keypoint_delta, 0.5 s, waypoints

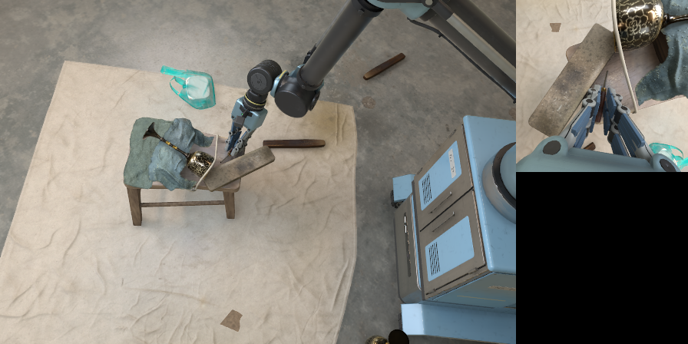R 24 1107 672, -28 91 -32, -76 0 65, 12. Camera 1436, 7 88 47, 100 -8 0

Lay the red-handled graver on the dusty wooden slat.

R500492501498500505505501498
